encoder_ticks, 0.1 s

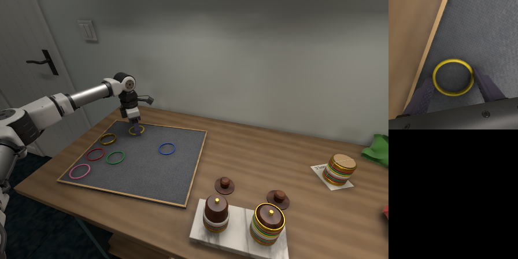R joints -50 91 91 71 89 89 24, 848 163 21, 1 0 -100, -71 -71 -1, 68. Torso joints 582. Base. Camera 285 -335 538, 75 29 -60, 34 -94 -2
1474,3081,3080,2854,3064,3064,2326,68,582,0,0,2048

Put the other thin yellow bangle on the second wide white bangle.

1474,3086,3076,2857,3060,3069,2324,60,582,0,0,2048
